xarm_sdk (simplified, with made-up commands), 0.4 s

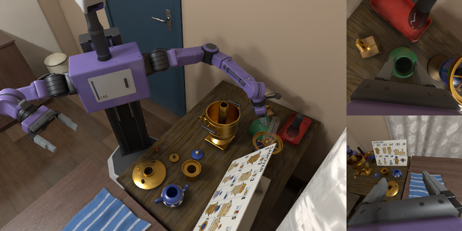R 452 -193 434, 59 64 -49, 75 -65 6, 94. L 400 697 102, 18 32 -93, 87 -50 0, 52. Base. Camera 1038 56 1024, -67 16 -73, 31 95 -7
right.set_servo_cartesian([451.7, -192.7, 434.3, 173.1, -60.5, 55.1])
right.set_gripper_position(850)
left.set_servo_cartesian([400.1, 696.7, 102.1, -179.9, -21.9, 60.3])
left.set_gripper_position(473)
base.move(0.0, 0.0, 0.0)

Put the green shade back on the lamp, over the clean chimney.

right.set_servo_cartesian([451.5, -192.5, 434.5, 173.1, -60.5, 55.2])
left.set_servo_cartesian([399.8, 695.8, 131.9, -180.0, -21.9, 60.3])
left.set_gripper_position(418)
